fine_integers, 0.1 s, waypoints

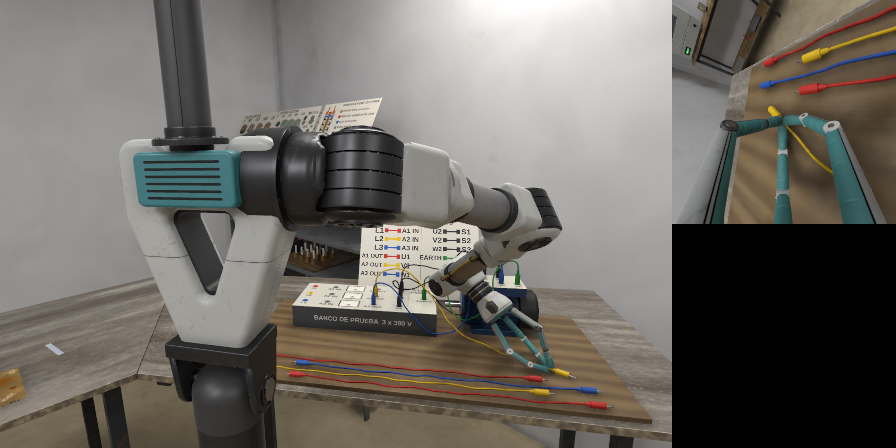R 482 -552 924, -41 -66 -63, 33 54 -78, 2, tips 0 -8 200, 6 2 201, -7 2 200. Base. Camera -462 -307 1461, 94 26 -21, 26 -97 -3
48237,-55151,92357,-7193,-25442,12115,162,0,-788,19995,616,151,20064,-719,178,20026,0,0,0

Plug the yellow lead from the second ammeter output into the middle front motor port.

48158,-55225,94394,-7149,-25467,12121,0,0,-750,19927,-82,-44,19962,27,-20,19930,19,-69,0
